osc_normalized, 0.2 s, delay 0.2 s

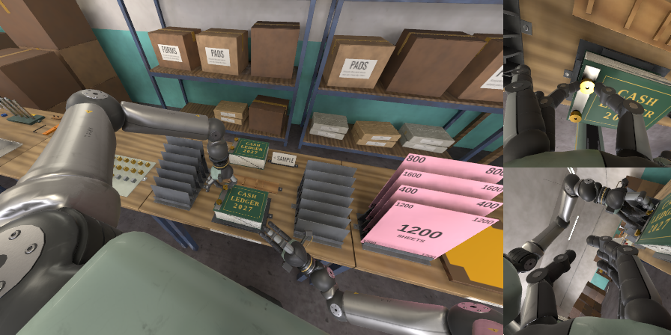R 344 70 191, 14 90 41, 42 32 -85, 32, tips 0 -27 146, 23 9 146, 0 23 147, -23 23 147. L 488 331 113, 0 0 -100, 38 -92 0, 18, tips 0 19 144, 23 -87 141, 0 -17 146, -23 -79 144. Base. Camera 128 34 753, 60 27 -75, 41 -91 0

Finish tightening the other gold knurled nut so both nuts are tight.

[0.000, 0.000, 0.000, 0.000, 0.000, 0.000, 0.50, 0.000, 0.000, 0.000, 0.000, 0.000, 0.000, 0.000, 0.000, 0.000, 0.000, 0.000, 0.000, 0.002, 0.000, 0.000, 0.001, -0.001, -0.053, 0.96, 0.000, 0.000, 0.000, 0.000, 0.000, 0.000, 0.000, 0.000, 0.000, 0.000, 0.000, 0.000, 0.000, 0.000, 0.000]
